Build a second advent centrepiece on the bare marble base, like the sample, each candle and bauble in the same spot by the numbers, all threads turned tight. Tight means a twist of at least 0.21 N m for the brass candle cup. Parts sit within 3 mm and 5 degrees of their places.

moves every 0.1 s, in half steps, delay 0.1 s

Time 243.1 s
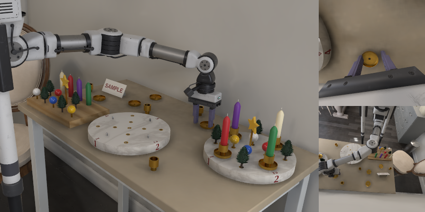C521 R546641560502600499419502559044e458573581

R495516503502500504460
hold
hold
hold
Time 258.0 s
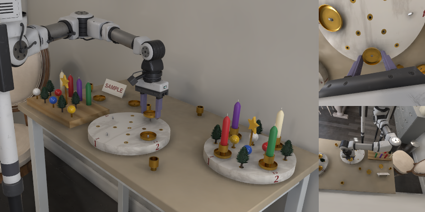C521 R498631551500600500419500559052e427562607

hold
R497508500
R496514499
R497518497
R500514500
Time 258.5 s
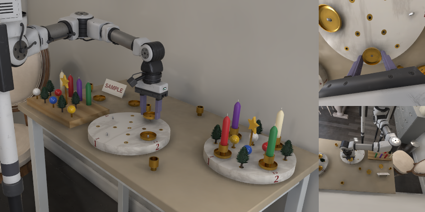C521 R497632551500600500419500559052e427563607

R500510500
hold
hold
hold
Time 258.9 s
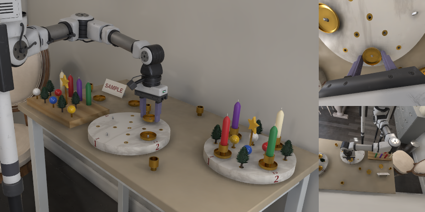C521 R497634551500600500419500559052e427564607

R500506500
R500510500500500500514
R500508500
hold
hold
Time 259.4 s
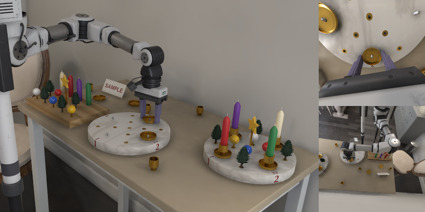C521 R497635551500600500419500559052e427565607

hold
hold
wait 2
R500478500
R498458509
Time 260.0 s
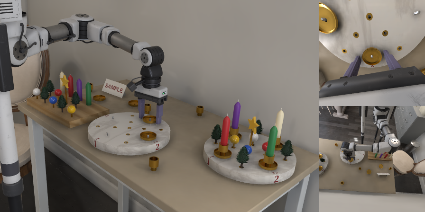C521 R497635551500600500419500559066e427565607

R488456540
R476468573
R468484598e422500532
R465494609
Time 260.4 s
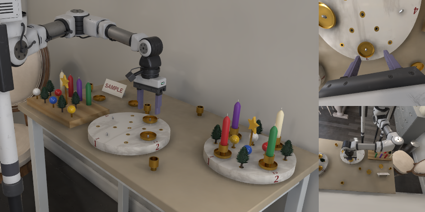C521 R495628558500600500419500559066e421561610

R464500613
R463502614
R464502616
R463502614
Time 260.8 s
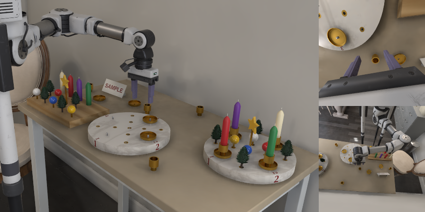C521 R488627581500600500419500559066e404562615

R465504611
R467512603
R478530567
R489542532
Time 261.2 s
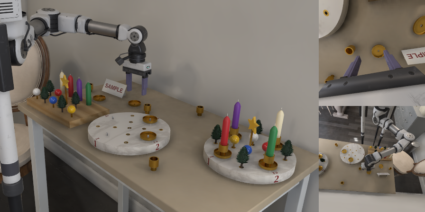C521 R481628604500600499419500559066e391563617

R498532509
hold
R500502500
hold
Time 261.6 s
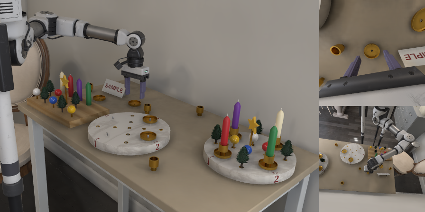C521 R479634608500600499419500559066e390566617

hold
hold
R500518497
R500536497
R500544497
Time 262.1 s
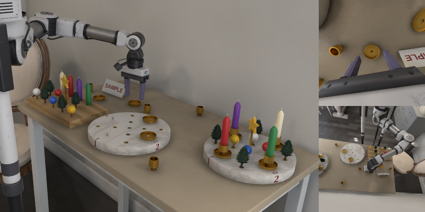C521 R479637608500600500419500559066e390566617

R500536500
R500522500
R500508500
hold
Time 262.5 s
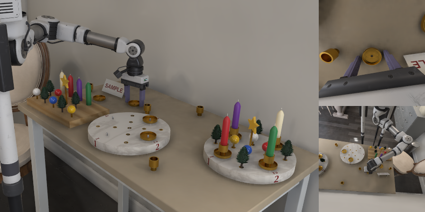C521 R479643607500600500419500559066e390570617

R500500500501500498460
R500500500500500500460
R500500500500500500460
hold
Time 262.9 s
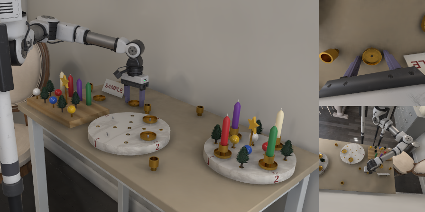C521 R479643607500600500419500559066e390570617

hold
R499500502500500500460
R500500500500500500490
R500500500500500500490
R500500500500500500490
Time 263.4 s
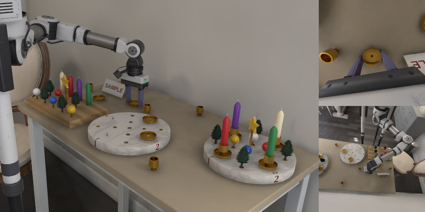C521 R479643607500600500419500559053e390570617

hold
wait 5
R500476497
R499454489
R493446458
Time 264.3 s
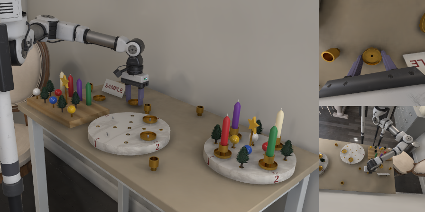C521 R479640607500600500419500559053e390569617

R486454426
R484468404
R481480394e508492499
R481488388e520496498
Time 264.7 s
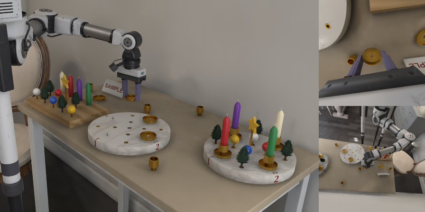C521 R476632592500600500419500559053e389563617

R481488388499500502500e524496499
R481488388
R481488388
R481488388
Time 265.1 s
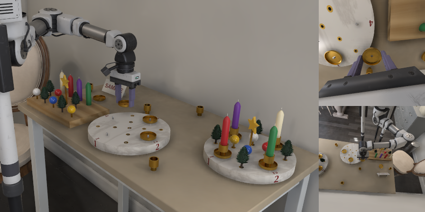C521 R472629569500600501419500558053e394562616

R479488387
R479488387
R479488390
R479488390
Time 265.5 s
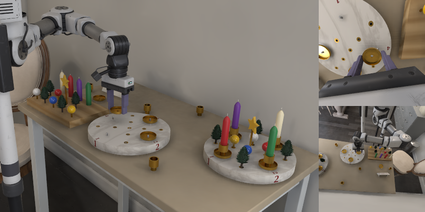C521 R468627546500600501419500558053e407560614

R479488390
R481494391499500502500
R482504402
R488524436e562516468
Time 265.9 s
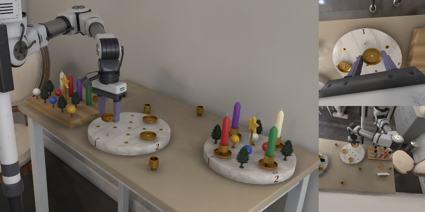C521 R464625524500600501419499558053e425557607

R496536471e529528490
R499530492497500500500e507522501
hold
hold
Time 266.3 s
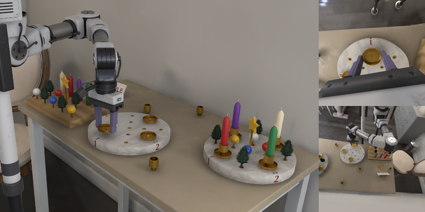C521 R463631518500600500419500558053e434561603

hold
R503506503
R504512501
R503516500
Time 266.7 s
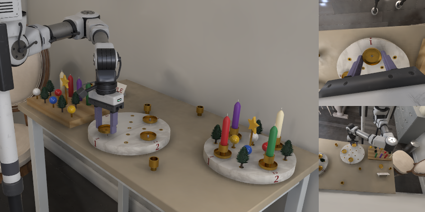C521 R463631518500600500419500558053e434561603

R503514500
R500510500
R500504500
hold
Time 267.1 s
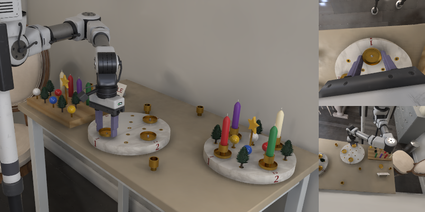C521 R464634518500600500419500558053e434563603

hold
R500504500
R500510500500500500514
R500510500
hold
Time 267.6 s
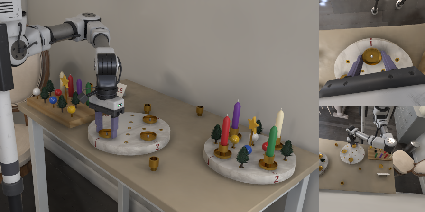C521 R464635518500600500419500558054e434563603

hold
hold
hold
R500478500500496500500
R498458506500490500500
